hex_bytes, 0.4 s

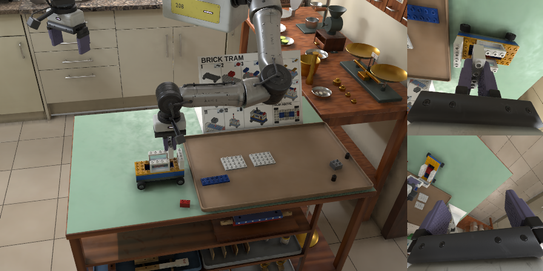R -375 521 1101, 0 100 0, -88 0 47, 94. L -79 797 985, 0 100 0, -98 0 -20, 14. Base. Camera 958, 2 61 79, 100 -4 0

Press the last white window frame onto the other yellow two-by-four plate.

800800800800800800000741C2B8B07F27E97DFFF1800800800
